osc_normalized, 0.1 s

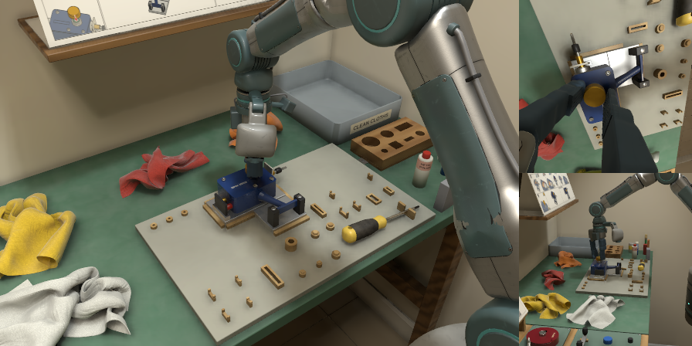R 608 -81 106, -10 7 -99, -80 59 12, 34. Base. Camera 13 436 695, 59 -53 -60, -66 -75 0

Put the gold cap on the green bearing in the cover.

[-0.005, 0.004, -0.006, 0.000, 0.000, 0.000, 0.30, 0.000, 0.000, 0.000]
